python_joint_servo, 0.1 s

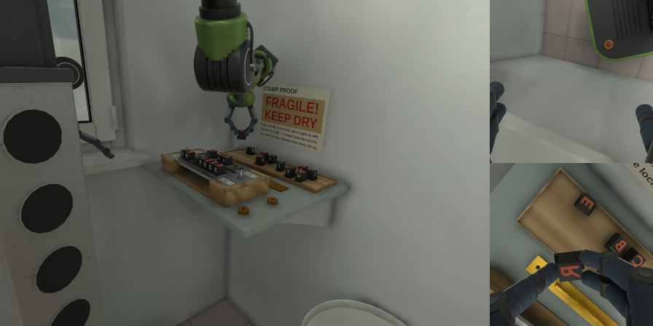R joints -9 13 87 38 -99 78, 557 -84 115, 19 1 -98, 39 -92 7, 19, tips 0 -20 145, 12 17 147, -12 17 146. L joints -22 -49 126 0 -97 2, 153 193 52, 32 -11 -94, -88 32 -34, 126, tips 0 75 145, 12 -74 147, -12 -74 147. Torso joints 791. Base. Camera -312 -472 309, 87 37 -31, 41 -91 4
right.servo_j([-0.150, 0.231, 1.514, 0.661, -1.724, 1.358])
right.gripper.move(0.019)
right.move_thumb(0.000, -0.020, 0.145)
right.move_index(0.012, 0.017, 0.147)
right.move_middle(-0.012, 0.017, 0.146)
left.servo_j([-0.387, -0.853, 2.201, 0.008, -1.696, 0.036])
left.gripper.move(0.126)
left.move_thumb(0.000, 0.075, 0.145)
left.move_index(0.012, -0.074, 0.147)
left.move_middle(-0.012, -0.074, 0.147)
torso.move(0.791)
base.move(0.000, 0.000, 0.000)

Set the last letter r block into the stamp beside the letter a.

right.servo_j([-0.164, 0.151, 1.650, 0.555, -1.891, 0.973])
right.gripper.move(0.004)
right.move_thumb(0.000, -0.016, 0.144)
right.move_index(0.012, 0.013, 0.145)
right.move_middle(-0.012, 0.013, 0.145)
